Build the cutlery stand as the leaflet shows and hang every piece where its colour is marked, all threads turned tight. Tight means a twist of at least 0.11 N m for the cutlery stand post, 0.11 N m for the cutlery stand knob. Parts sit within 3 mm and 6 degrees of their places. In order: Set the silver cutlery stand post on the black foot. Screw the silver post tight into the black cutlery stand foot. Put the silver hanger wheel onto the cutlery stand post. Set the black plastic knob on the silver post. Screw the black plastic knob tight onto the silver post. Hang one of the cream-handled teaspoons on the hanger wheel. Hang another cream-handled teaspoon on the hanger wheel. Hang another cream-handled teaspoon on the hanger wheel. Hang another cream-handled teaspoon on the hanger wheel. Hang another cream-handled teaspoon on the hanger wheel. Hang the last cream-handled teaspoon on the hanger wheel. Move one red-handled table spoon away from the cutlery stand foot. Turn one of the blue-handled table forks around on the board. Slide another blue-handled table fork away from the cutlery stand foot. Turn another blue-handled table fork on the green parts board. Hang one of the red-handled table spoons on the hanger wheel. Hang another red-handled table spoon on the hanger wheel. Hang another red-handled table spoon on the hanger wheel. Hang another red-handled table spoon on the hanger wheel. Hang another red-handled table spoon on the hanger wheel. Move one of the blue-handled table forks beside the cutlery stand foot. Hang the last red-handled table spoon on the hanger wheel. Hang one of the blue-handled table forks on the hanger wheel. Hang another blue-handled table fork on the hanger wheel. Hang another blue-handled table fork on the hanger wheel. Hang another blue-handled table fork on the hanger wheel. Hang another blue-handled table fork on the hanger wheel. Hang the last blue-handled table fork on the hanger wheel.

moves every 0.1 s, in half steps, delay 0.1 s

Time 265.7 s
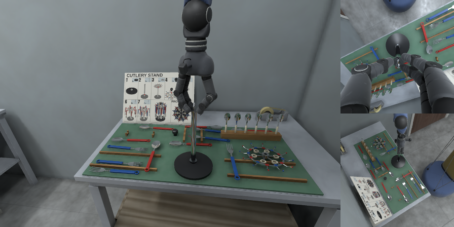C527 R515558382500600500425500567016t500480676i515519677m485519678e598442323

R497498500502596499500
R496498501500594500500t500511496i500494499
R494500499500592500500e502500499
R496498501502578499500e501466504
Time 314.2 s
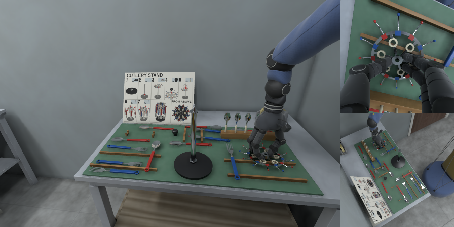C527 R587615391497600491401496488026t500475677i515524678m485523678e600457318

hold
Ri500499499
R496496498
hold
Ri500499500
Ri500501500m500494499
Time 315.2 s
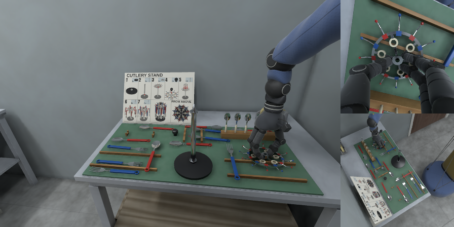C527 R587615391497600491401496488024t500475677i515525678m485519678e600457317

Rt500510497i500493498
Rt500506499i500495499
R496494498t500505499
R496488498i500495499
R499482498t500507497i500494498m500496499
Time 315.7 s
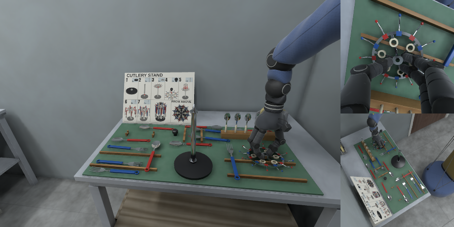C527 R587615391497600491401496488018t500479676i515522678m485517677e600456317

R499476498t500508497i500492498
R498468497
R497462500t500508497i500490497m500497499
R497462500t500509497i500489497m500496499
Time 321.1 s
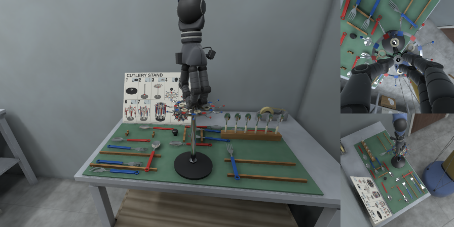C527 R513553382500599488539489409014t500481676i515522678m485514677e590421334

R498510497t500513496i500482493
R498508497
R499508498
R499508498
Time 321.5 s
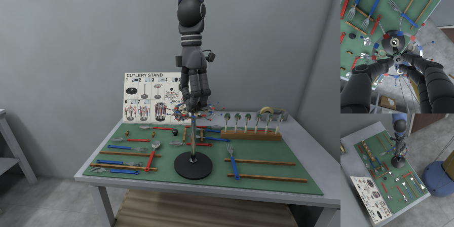C527 R512556382500599488539489409014t500481676i515521678m485514677e589422335

R498508497
R498496497
hold
hold
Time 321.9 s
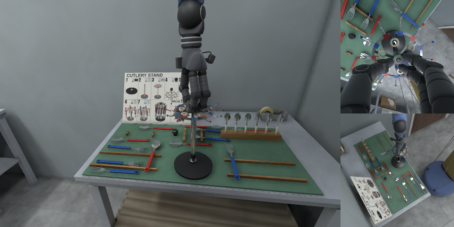C527 R513556382500599489539489409014t500481676i515522678m485514677e589423335

hold
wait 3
Rt500510496i500486494m500495498
Rt500503499i500495499m500498500
Rt500499500i500501500m500501500
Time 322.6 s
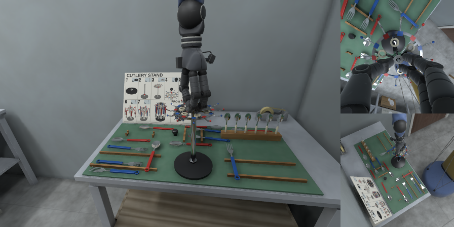C527 R513556382500599489539489409014t500481676i515522678m485514677e589423335

Rt500498500i500502500m500502500
Rt500497500i500503500m500504500
hold
Rt500498500
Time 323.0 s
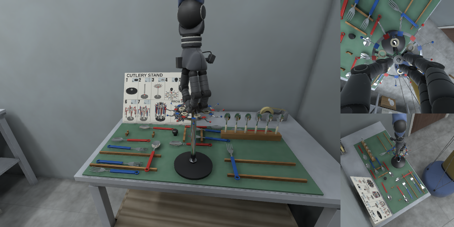C527 R513556382500599489539489409020t500478676i515525678m485517677e589423335

Ri500499500
Ri500497500
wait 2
R497492500
R497488500i500498499
R496478498
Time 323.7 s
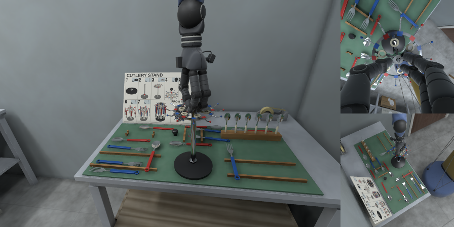C527 R513556382500599489539489409021t500477676i515523679m485518678e589422335

R496466498t500497500i500502499m500505500
R495446506t500494500i500506500m500509500
R492430516t500494500m500509500
R488416534501498502500e490454500
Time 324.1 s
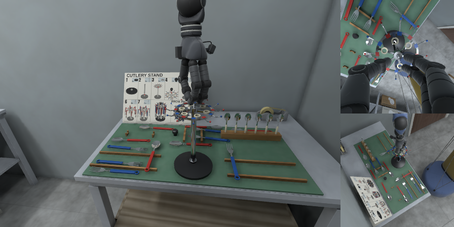C527 R512547383500599489539490409029t500473676i515526678m485524678e590419333

R483416555503498500500
R477428577503498500500i500501500
R472454593502498499500
R472494600504498499500e448498561
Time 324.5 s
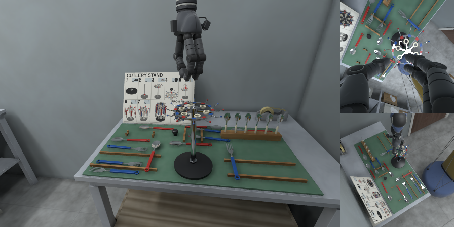C527 R509531397499600491540492409035t500470676i515528678m485528678e586410336

R473530597504498499500e448514564
R476564585504498499500e452536560
R479588573507498500500e457558557
R482604560507498500500e463568550
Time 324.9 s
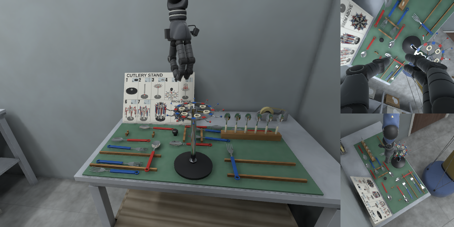C527 R504540418500600492542493409035t500470676i515528678m485528678e574412350

R485610554507498500500e460568547
R486614548507498500500
R486618545507498500500
R489620538507498500500
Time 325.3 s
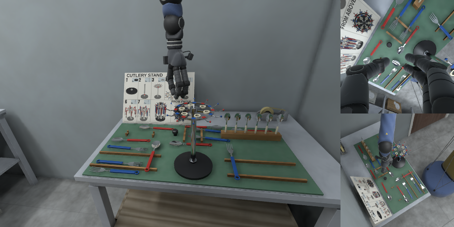C527 R500564430500600495543495410035t500470676i515528678m485528678e564425361

R489622533507498500500
R491618529507498500500e463578525
R492610523507498500500e464574522
R494594515e471568514
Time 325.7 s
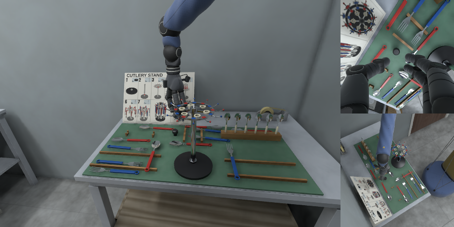C527 R498590438500600497545498411035t500470676i515528678m485528678e556442368

R496576505e479560508
R500550500504500499500e486542505
R500530497e496526498
R500512497e497514500
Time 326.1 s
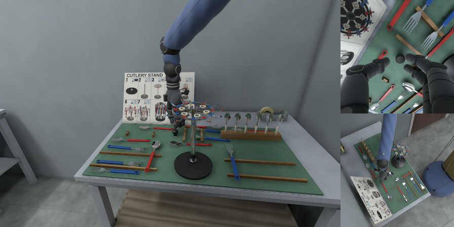C527 R498605440500600499545499411035t500470676i515528678m485528678e550453371

hold
hold
hold
R495504494
R493512488
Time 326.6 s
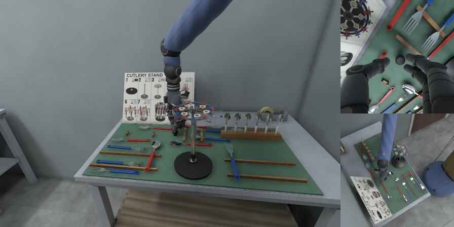C527 R498606440500600500545500411035t500470676i515528678m485528678e550454371

R492520486
R493526488
R496526491
R498518497
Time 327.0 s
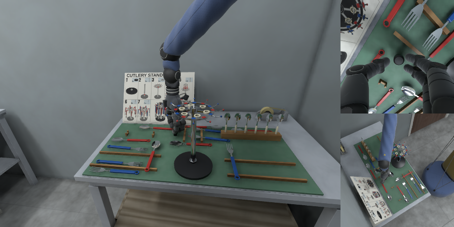C527 R497611438500600500545500411035t500470676i515528678m485528678e550457371

hold
R499500498
Rt500504500i500496500m500497500
Rt500505500i500495500m500496500
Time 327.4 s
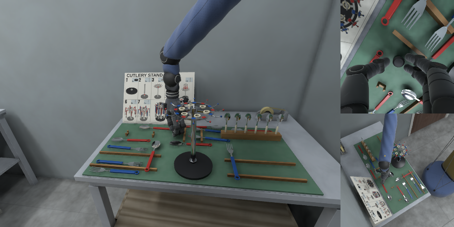C527 R497614438500600500545500411035t500470676i515528678m485528678e549459371

hold
Rt500505500i500495500m500496500
Rt500505500i500495500m500496500
Rt500505500i500495500m500496500
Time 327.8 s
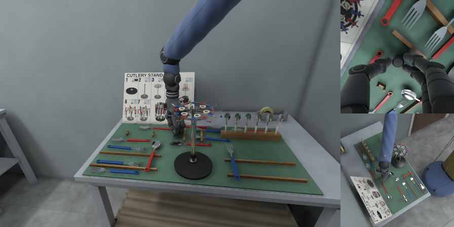C527 R497614438500600500545500411026t500476676i515524678m485524678e549459371

Rt500499500i500501500m500496500
Rm500496501
Ri500500499m500496500
Rm500495500
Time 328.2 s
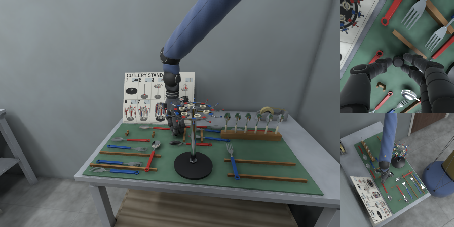C527 R497614438500600500545500411023t500476677i515524679m485520678e549459371

Rt500502499i500498499m500499499
Rt500506498i500496499m500497499
R499496498t500507498i500496499
R499486498t500507498i500495499m500496499
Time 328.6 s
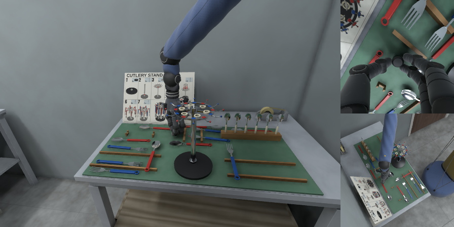C527 R497614438500600500545500411021t500477676i515523678m485517678e549459371

R499474498t500507498i500494498m500495498
R499458498i500493498m500494498
R496450498
R497454500t500507498i500493498
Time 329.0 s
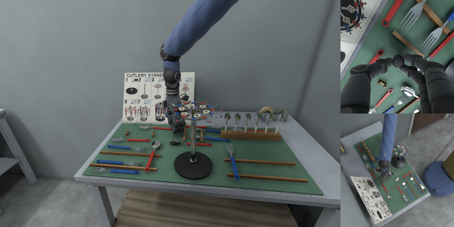C527 R497609438500600500545500411019t500478676i515523678m485517678e551456370

R496470498
R497484500
Rt500508497i500492498m500494498
R499496498
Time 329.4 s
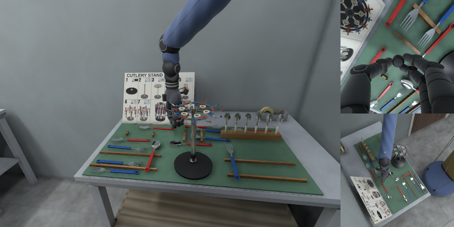C527 R497603438500600500545500411019t500478676i515522678m485517678e553452370

hold
R499494498
R499482496500494500500
R500464490500486500500
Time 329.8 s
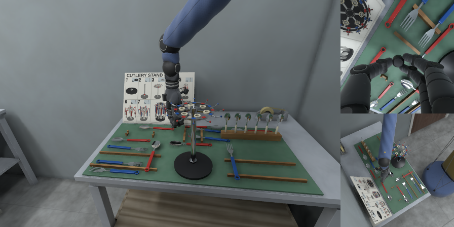C527 R497602438500600500545500411019t500478676i515522678m485516678e553452370

R503438480500470500500e517450493
R507414472500452500500e523426491
R508400464500436500500t500509497m500493498e527412483
R511396454498426501500t500510497i500491497e533414473
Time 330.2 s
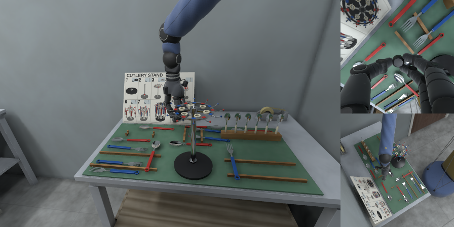C527 R498590434500600501564500423019t500478676i515522678m485516678e557441368

R511394452497424500500i500490497e544436462
R512396446497422500500m500492497e549446456
R514398445497422500500t500510496e539430459
R515402439497422500500e543444453
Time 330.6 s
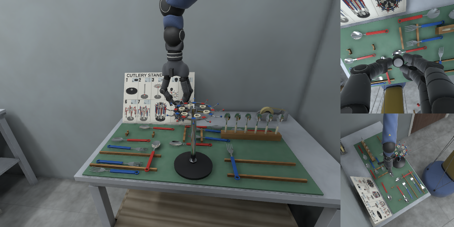C527 R501568424500600501595500469018t500478676i515522678m485516678e567424359

R516406434497424500500e550458443
R521410427497424500500e549456439
R522420419497434500500
R525430409497446500500
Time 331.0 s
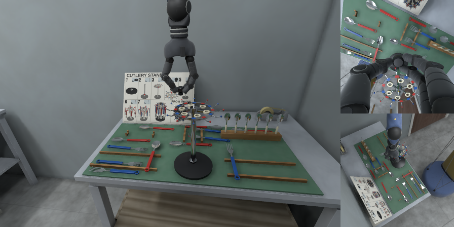C527 R505549410500600501597500526018t500478676i515522678m485516678e577412346

R528454400497466500500
R527480398497482500500e549490431
R523508416e538506450
R514526438e534538465
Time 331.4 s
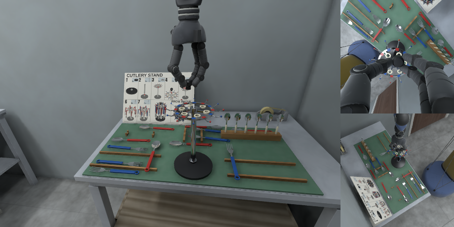C527 R511539390500600502586500552018t500478676i515522678m485516678e589405330

R507530465e524554482
R503524483497500500500e516544491
R499512496e506526498
hold
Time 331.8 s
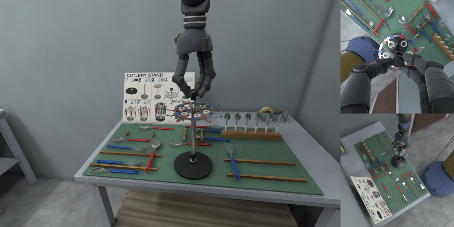C527 R514545381500600500585500552018t500478676i515522678m485516678e594413326

hold
hold
hold
hold
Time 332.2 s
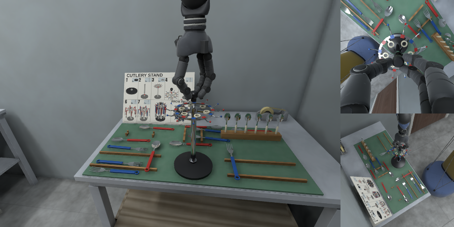C527 R514545381500600500585500552018t500478676i515522678m485516678e594414326

R498498497
R498502497
R498504497
R498504497
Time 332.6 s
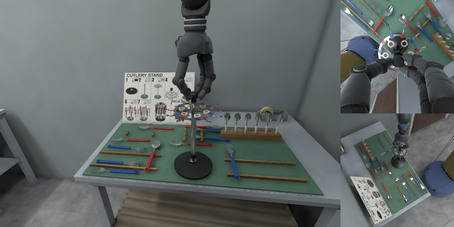C527 R514546381500600500585500552018t500478676i515522678m485516678e594414326

R498504497
R498506497
R499506498
R497508500
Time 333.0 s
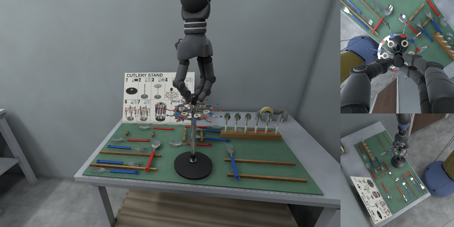C527 R514548381500600500585500552018t500478676i515522678m485516678e594415326

R498496497
R499496498
R497498500
hold
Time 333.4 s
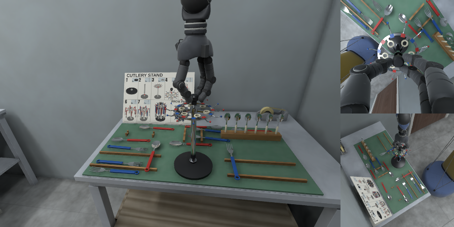C527 R514548381500600500585500552018t500478676i515522678m485516677e594416326

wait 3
R497498500
Rt500510497i500490496m500494498
R497500500
hold
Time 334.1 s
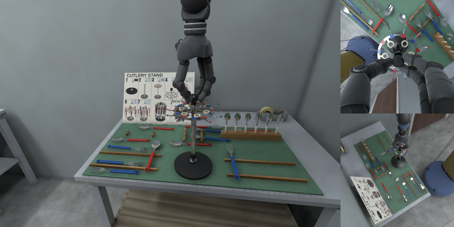C527 R514548381500600500585500552018t500478676i515522678m485516677e594416326

hold
hold
R498498497
R498500497
hold
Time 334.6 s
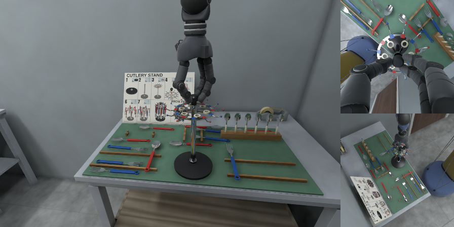C527 R514548381500600500585500552018t500478676i515521677m485516677e594416326

R499500498t500509497i500491497m500495498
R499500498t500507498i500493498m500496499
R497500500
R497500500
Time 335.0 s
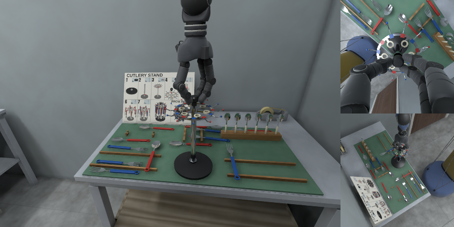C527 R514549381500600500585500552018t500478676i515521677m485516677e594416326

R497500500
R494500499
R494500499
Ri500492497
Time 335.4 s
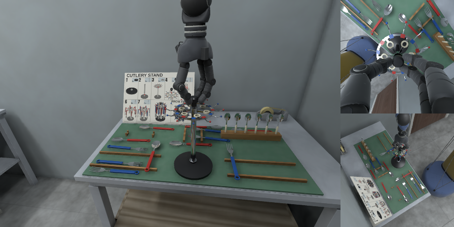C527 R514549381500600500585500552018t500478676i515522678m485516678e594417327

R495500496t500509497i500491497m500495498
Rt500510497i500490497m500494498
R496500495m500493498
R499500496
Ri500489496
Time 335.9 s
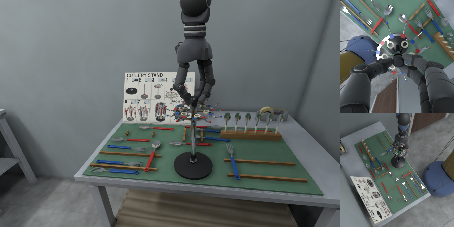C527 R514550381500600500585500552018t500479676i515522678m485516678e594417327

R500500497
hold
R500500500
R498500501
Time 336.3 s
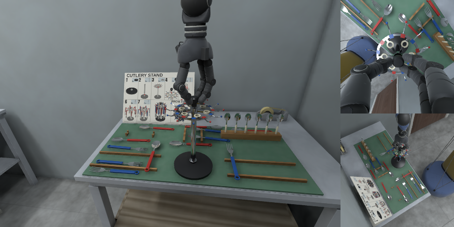C527 R514549381500600500585500552018t500478676i515522677m485516678e594417326

R496500501
R496500501
R494500499
R493500498
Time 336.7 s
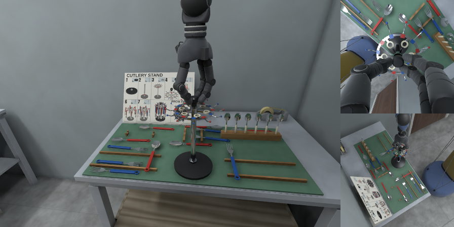C527 R514549381500600500585500552018t500478676i515521677m485516678e594417327

R496500498
R498500497
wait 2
R496500498502526499500
R496500498502554499500
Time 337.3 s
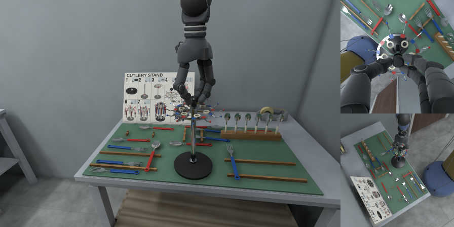C527 R514549381500600500585500552018t500478676i515521677m485516678e594417327

R496500498500574500500e503512498
R496500498500586500500
R497500500502594499500
R497500500502598499500e503514498
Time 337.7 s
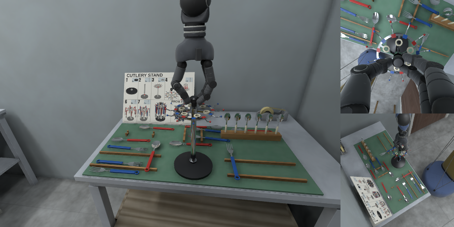C527 R514550381500600500600500504018t500478676i515521677m485516678e595419327

R497500500500600500500
R497500500500598500500
R499500498500598500500e504512495
R499500498502598499500
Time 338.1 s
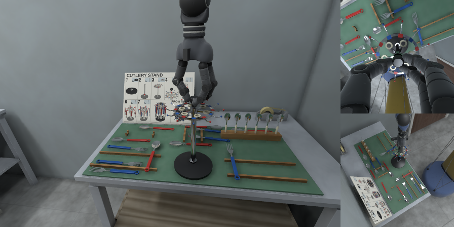C527 R514550382500600500577500436018t500478676i515521677m485516678e595422326

R499500498502600499500
R500500497500598500500e504512495
R500500497500600500500
R500500497499598498500
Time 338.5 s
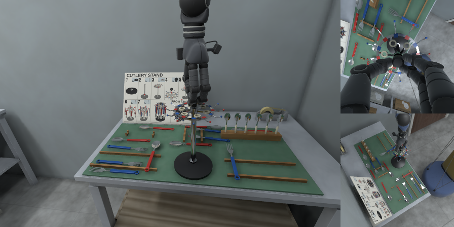C527 R514550382500600501514501401018t500478677i515521677m485515678e596423325

R500500497499598498500e505512496
R499500496500600500500
R501500494500600500500e505512494
R501500494500598500500
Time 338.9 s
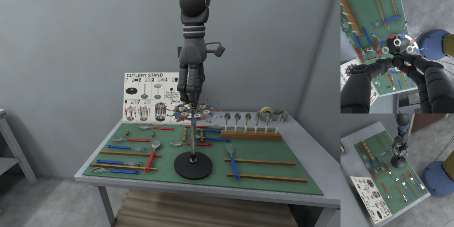C527 R514550382500600501444501417018t500478677i515521677m485515678e596426325

R499502496500598500500e503510498
R498500494500596500500
R498500494498598501500
R500500493498598501500e506516491
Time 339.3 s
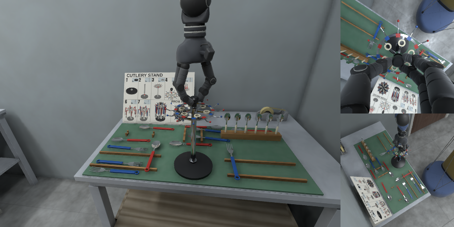C527 R514550383500600501403501476018t500478677i515521677m485515678e597427325

R500500493500598500500
R497500492500598500500e502510496
R497500492500596500500e504510495
R495500494500594500500e505514494
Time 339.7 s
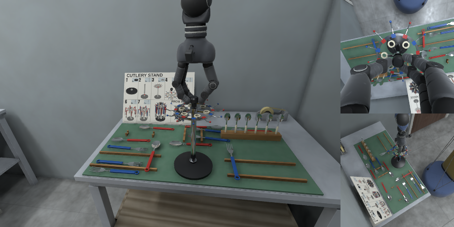C527 R515550382500600501412500547018t500478677i515521677m485515678e597429324

R495500494500594500500e505514494
R495500494500594500500e507512492
R495500494500594500500e507514492
R495500494500592500500e507508492
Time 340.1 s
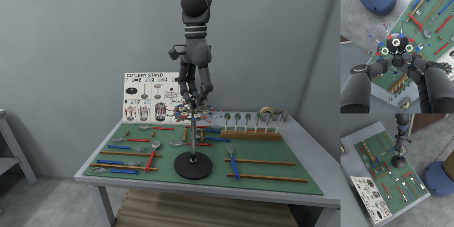C527 R515550382501600501463500593018t500478676i515521677m485515678e598431323

R494500495501580502500e500482497
R494500495501566502500e500478497
R495500496500538500500
hold
